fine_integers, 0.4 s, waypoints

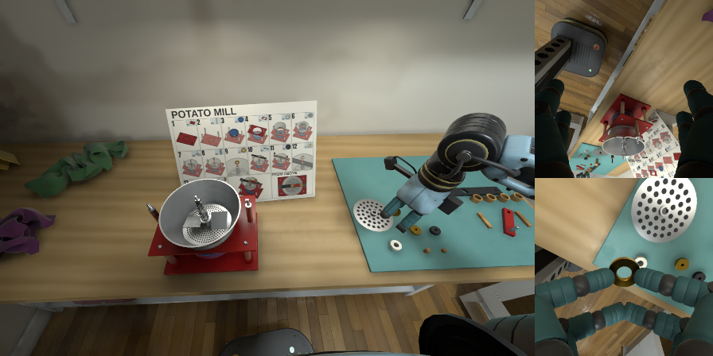R 316 -348 992, 0 -1 -100, 42 -91 1, 15, tips 19 -15 109, 19 16 108, -19 6 108, -19 -5 108. L 247 472 1162, 8 -22 -97, 93 36 0, 112, tips 19 66 131, 19 -66 131, -19 -66 131, -19 66 131. Base. Camera 128 -13 1410, 65 -11 -76, -16 -99 0
31605,-34832,99191,30592,6815,18,1476,1851,-1501,10852,1857,1596,10842,-1857,556,10802,-1857,-524,10802,24714,47211,116184,16567,24271,-2002,11170,1858,6609,13105,1857,-6607,13105,-1857,-6607,13105,-1857,6613,13102,0,0,0

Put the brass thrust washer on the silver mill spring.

35033,-19180,102429,30610,7352,69,22,1849,-909,10447,1857,736,10283,-1857,-224,10195,-1857,266,10198,24792,47263,116149,16560,24261,-2039,11170,1858,6611,13104,1857,-6607,13105,-1857,-6607,13105,-1857,6614,13101,2,13,0
